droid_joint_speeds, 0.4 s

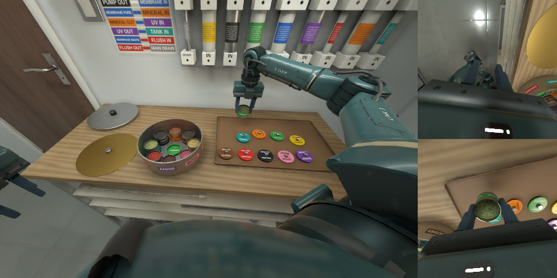R joints 87 59 -81 78 -93 96 -133, 516 -411 912, 1 0 -100, -49 -87 0, 51. L joints 130 60 -125 120 -73 82 -82, 383 265 950, -1 0 -100, 71 -70 0, 36. Torso joints 321. Base. Head -26 44. Camera 103 -36 1253, 64 -31 -70, -44 -90 0

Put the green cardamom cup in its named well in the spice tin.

[0.08, -0.23, 0.08, 0.31, 0.06, 0.16, 0.54, 0.63, 0.00, 0.00, 0.00, 0.00, 0.00, 0.00, 0.00, 0.68, 0.000, 0.000, 0.000, 0.000, 0.00, 0.00]
